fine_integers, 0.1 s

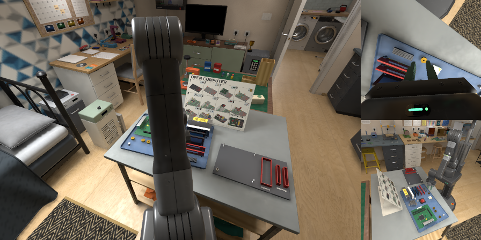R 442 -8 82, 0 0 -100, -21 98 0, 26. Base. Camera -84 -2 744, 76 -2 -65, -3 -100 0
44182,-751,8184,3254,-31220,73,2626,0,0,0

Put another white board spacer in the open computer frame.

46433,5014,8331,3258,-31243,-64,2626,16,21,-1
